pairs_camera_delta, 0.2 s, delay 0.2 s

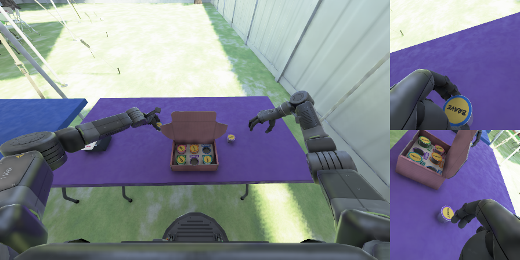R 352 -2 712, -3 69 73, -97 -21 15, 67, tips 15 6 124, 24 88 126, 6 88 125, -10 40 66, -21 39 60. L -225 -28 799, 29 56 77, 26 73 -63, 38, tips 16 -20 124, 24 -73 125, 6 -73 125, -11 -43 56, -22 -42 51. Base. Head 0 49. Camera 1452, 0 -66 -76

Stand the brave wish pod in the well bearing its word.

R: position x=-53 y=+3 z=+30 rotation rx=-3.4 ry=+10.2 rz=+14.6 grip=+1 thumb thumb_x=+0 thumb_y=+0 thumb_z=+0 index index_x=+0 index_y=+0 index_z=+0 middle middle_x=+0 middle_y=+0 middle_z=+0 ring ring_x=+0 ring_y=+0 ring_z=+0 little little_x=+0 little_y=+0 little_z=+0 | L: position x=-5 y=+61 z=-81 rotation rx=-0.3 ry=-3.3 rz=-4.4 grip=-14 thumb thumb_x=+1 thumb_y=-8 thumb_z=-1 index index_x=+0 index_y=+5 index_z=-1 middle middle_x=+1 middle_y=+3 middle_z=-1 ring ring_x=+0 ring_y=+0 ring_z=+0 little little_x=+1 little_y=+1 little_z=+1 | base forward=+0 left=+0 turn_left=+0.0
